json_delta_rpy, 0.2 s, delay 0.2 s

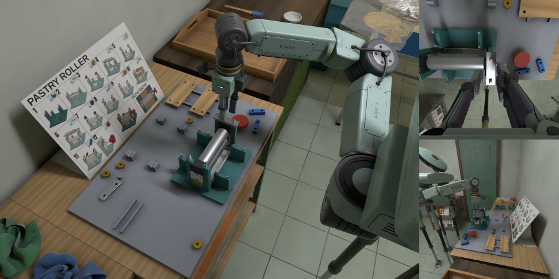R 603 -158 193, 1 0 -100, 2 -100 0, 27. Camera 345 428 845, 30 -56 -77, -88 -47 0

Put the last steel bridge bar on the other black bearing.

{"arm": {"position": {"x": 28.7, "y": 38.8, "z": -12.0}, "rotation": {"roll": 0.0, "pitch": 0.1, "yaw": 10.9}}}
